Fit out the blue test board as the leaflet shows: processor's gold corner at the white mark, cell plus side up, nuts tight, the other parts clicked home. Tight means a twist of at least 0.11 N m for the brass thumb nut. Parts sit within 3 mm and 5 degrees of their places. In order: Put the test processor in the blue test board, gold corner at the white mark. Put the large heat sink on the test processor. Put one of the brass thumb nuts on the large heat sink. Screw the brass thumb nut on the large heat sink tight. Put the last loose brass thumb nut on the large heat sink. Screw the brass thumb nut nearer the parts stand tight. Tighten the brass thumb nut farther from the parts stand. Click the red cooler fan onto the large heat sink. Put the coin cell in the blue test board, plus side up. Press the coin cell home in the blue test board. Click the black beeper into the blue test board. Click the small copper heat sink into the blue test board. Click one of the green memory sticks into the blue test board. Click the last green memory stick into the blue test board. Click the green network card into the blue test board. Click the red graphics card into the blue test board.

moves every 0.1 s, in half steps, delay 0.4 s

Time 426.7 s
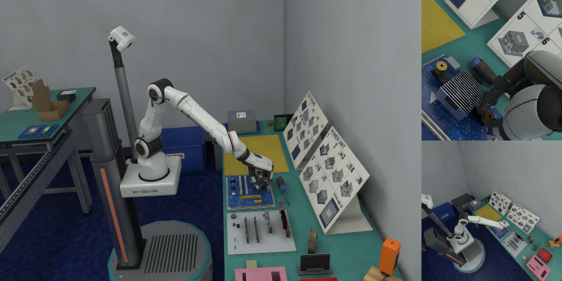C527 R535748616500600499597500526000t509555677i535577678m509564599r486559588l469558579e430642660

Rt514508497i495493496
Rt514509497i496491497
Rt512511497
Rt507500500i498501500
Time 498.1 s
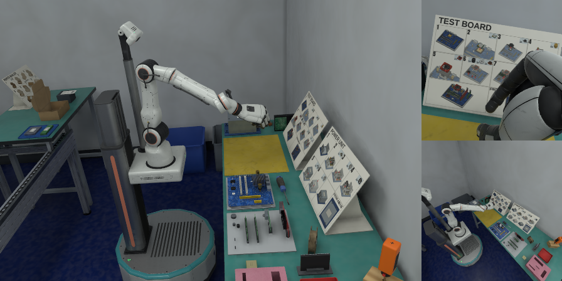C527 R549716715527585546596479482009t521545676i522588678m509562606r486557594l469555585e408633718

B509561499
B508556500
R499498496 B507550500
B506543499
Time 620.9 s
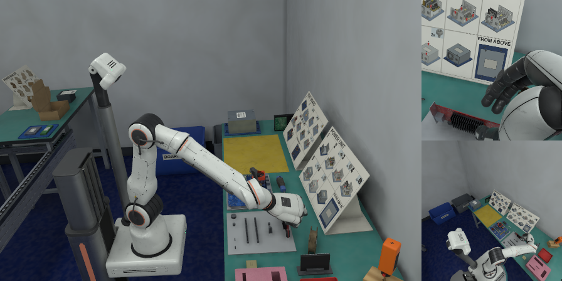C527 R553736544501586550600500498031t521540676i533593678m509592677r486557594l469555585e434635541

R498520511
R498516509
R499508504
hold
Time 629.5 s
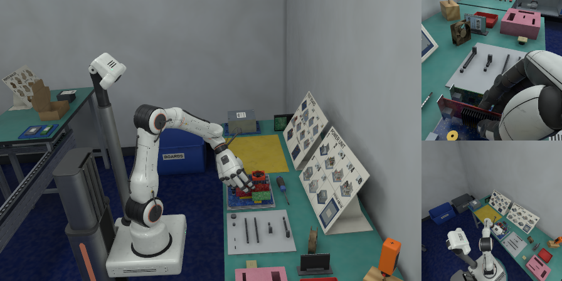C527 R522742606551586497498498400009t522550676i534580678m509580677r486561579l469560572e432637571

R498512498
R498514498
hold
Ri496485494m499485493
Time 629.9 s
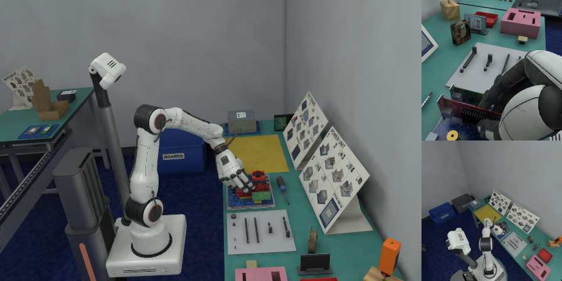C527 R522743606552586497498498400009t523550676i535580678m509580678r486561579l469560572e432637571

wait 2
R500506498t501518494i498491497m499492496
R499498496500500500500t500502500i500499500m500499500
R497494497t500499500i500501500m500501500
R494490499t500499500i500501500m500501500
R489480498t500499499i500502499m500502499
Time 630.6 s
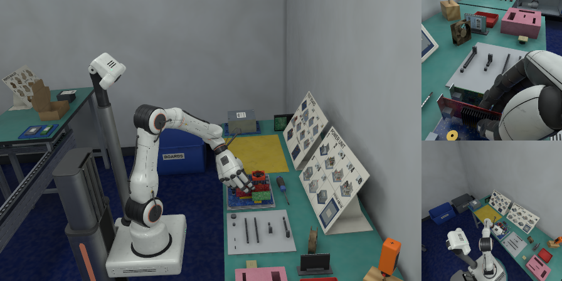C527 R522743606552585497498498400009t523550676i534580678m510580677r486561579l469560572e432637571

R483466498t500498499i500502499m500502499
R477452499t500496500i500506500m499505500r500498503l500499502
R473444500t499498500i500505500r500497508l501497507
R477452499r500498506l500498505
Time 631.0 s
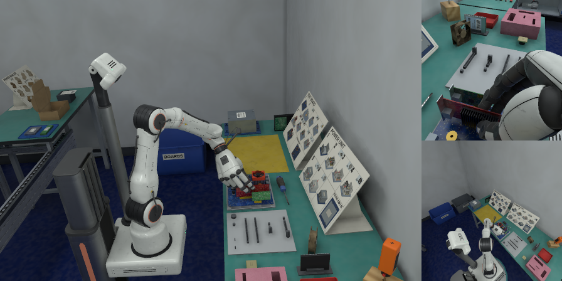C527 R521742606552585497498498400013t523548677i534582679m510582678r486561579l469560572e432637570

R484464499t499500500l501498506
R494482499r500501505l500500504
R498494498l501500502
Rr499501505l501500502
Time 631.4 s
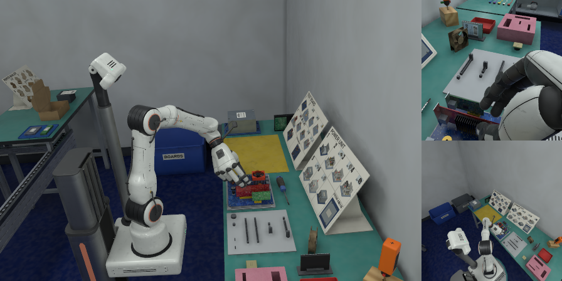C527 R517733606552586498498498400021t522545676i534587678m509587678r486558583l469558575e427635565

Rr500500503
R498498498t500497500i499504500m500504500r500499502l500499502
R486488503t500491500i499509500m500510500
R470474513502500500500t500486500i500514500m500514500r500499501l500499501
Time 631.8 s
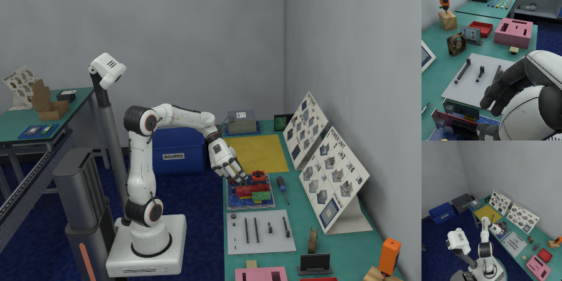C527 R514728606552586497498498400022t522545676i534588678m509588678r486558590l469557581e425634563

R449462529506500499500t500483500i500516500m500516500l501500501
R434458545508498500500t500483500i500517500m500517500l501500501
R427462559514496499500t500483500i500516500m500517500
R427470567520496500500t500483500i500516500m500517500
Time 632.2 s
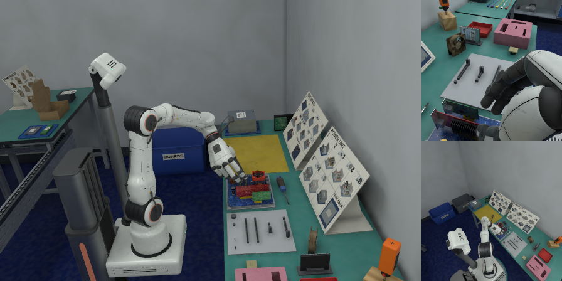C527 R513727606552586497498498400030t521541676i533592678m509592678r486558593l469556583e425634562

R428476573518496500500t500483500i500516500m500516500
R437482569513496501500t500483500i500517500m500516500
R451488558508498500500t500484501i500517500m500516500
R471494537t500484500i500512501m500517500
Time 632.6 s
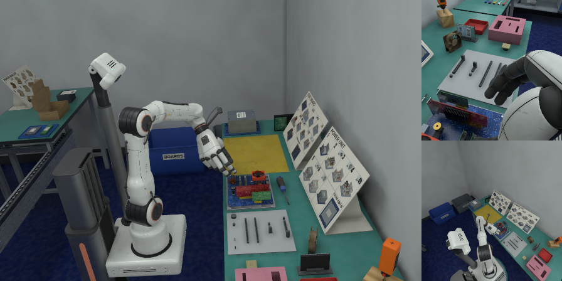C527 R500719616553585503500504400074t521519676i534614678m509615678r486557593l470556584e420633559

R487498517t500488498i500508500m500513500
Ri500506499
hold
hold
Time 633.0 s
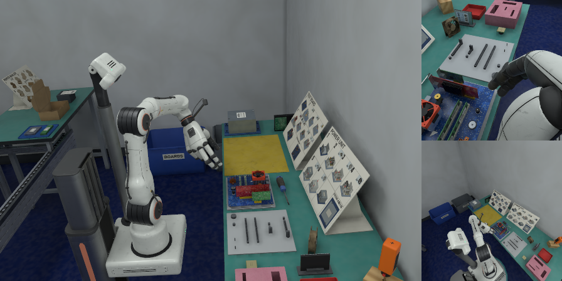C527 R486714631553584512501514401120t521496677i534638678m509636678r486557594l470556585e419634561

hold
hold
hold
hold
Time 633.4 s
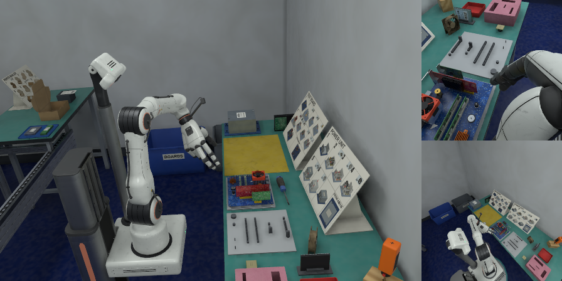C527 R485714634553584513501515401137t521485675i534647678m509649678r486557594l470556585e419634562

hold
hold
hold
hold
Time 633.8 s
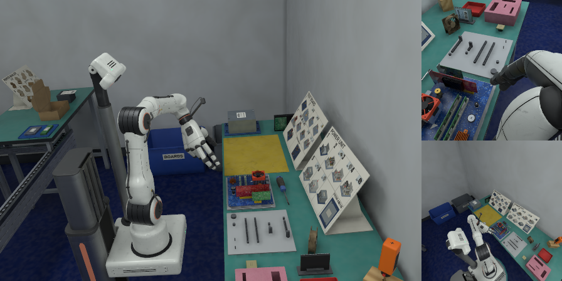C527 R485714634553584513502515401137t521485675i534647678m509649678r486557594l470556585e419634562

hold
hold
hold
hold
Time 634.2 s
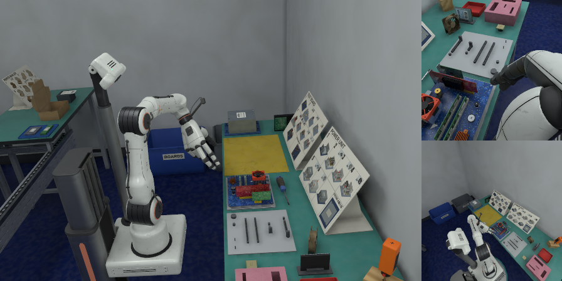C527 R485714634553584513502515401137t521485675i534647678m509649678r486557594l470556585e419634562

done
